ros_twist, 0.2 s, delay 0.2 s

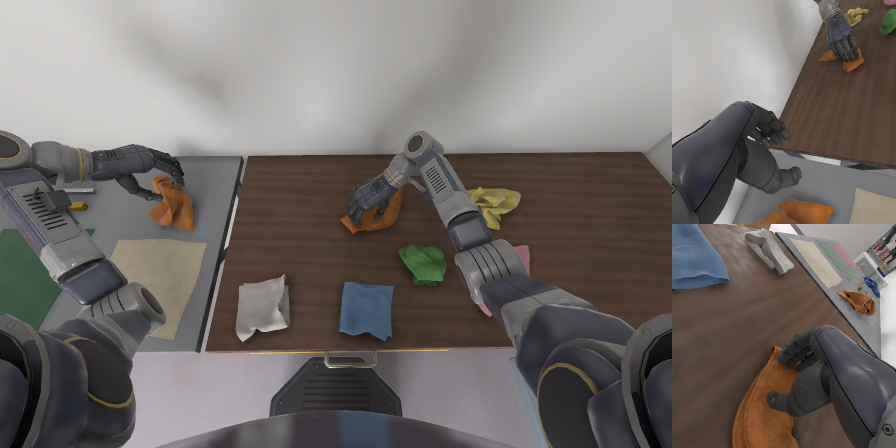R 527 -89 832, -1 5 -100, -33 94 5, 40, tips 15 19 125, 21 74 125, 4 75 125, -13 75 122, -27 77 109. L 495 372 1002, 15 -19 -97, -61 75 -25, 40, tips 15 -19 125, 21 -74 126, 4 -75 125, -12 -75 122, -28 -77 109. Base. Head 0 57. Camera 104 1 1470, 54 0 -84, 0 -100 0

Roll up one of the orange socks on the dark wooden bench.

right_twist: {linear: {x: 0.001, y: 0.000, z: -0.015}, angular: {x: 0.00, y: 0.00, z: 0.00}}
right_gripper: {position: 0.040}
right_thumb: {thumb_x: 0.000, thumb_y: 0.000, thumb_z: 0.000}
right_index: {index_x: 0.000, index_y: 0.000, index_z: 0.000}
right_middle: {middle_x: 0.000, middle_y: 0.000, middle_z: 0.000}
right_ring: {ring_x: 0.000, ring_y: 0.000, ring_z: 0.000}
right_little: {little_x: 0.000, little_y: 0.000, little_z: 0.000}
left_twist: {linear: {x: 0.000, y: 0.000, z: 0.000}, angular: {x: 0.00, y: 0.00, z: 0.00}}
left_gripper: {position: 0.039}
left_thumb: {thumb_x: 0.000, thumb_y: 0.000, thumb_z: 0.000}
left_index: {index_x: 0.000, index_y: 0.000, index_z: 0.000}
left_middle: {middle_x: 0.000, middle_y: 0.000, middle_z: 0.000}
left_ring: {ring_x: 0.000, ring_y: 0.000, ring_z: 0.000}
left_little: {little_x: 0.000, little_y: 0.000, little_z: 0.000}
cmd_vel: {linear: {x: 0.000, y: 0.000}, angular: {z: 0.00}}
head: {pan: 0.00, tilt: 0.00}
